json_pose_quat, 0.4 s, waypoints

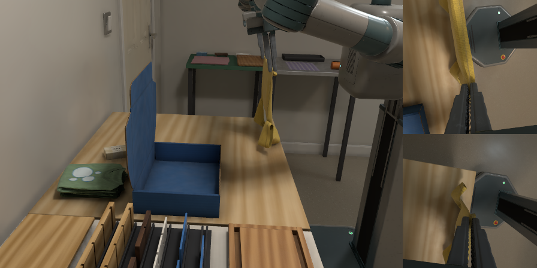R 409 -106 292, -20 -1 -98, -98 0 20, 5. L 408 120 293, -20 0 -98, -98 0 20, 3. Base. Camera 581 1382 557, 4 -93 -37, -100 -5 3
{"right": {"position": [0.409, -0.106, 0.292], "rotation": [0.073, 0.704, -0.703, -0.070], "gripper": 0.005}, "left": {"position": [0.408, 0.120, 0.293], "rotation": [0.071, 0.705, -0.702, -0.071], "gripper": 0.003}, "base": [0.000, 0.000, 0.000]}

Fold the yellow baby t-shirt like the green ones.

{"right": {"position": [0.443, -0.106, 0.262], "rotation": [0.072, 0.704, -0.703, -0.068], "gripper": 0.007}, "left": {"position": [0.442, 0.120, 0.263], "rotation": [0.068, 0.705, -0.703, -0.069], "gripper": 0.001}}
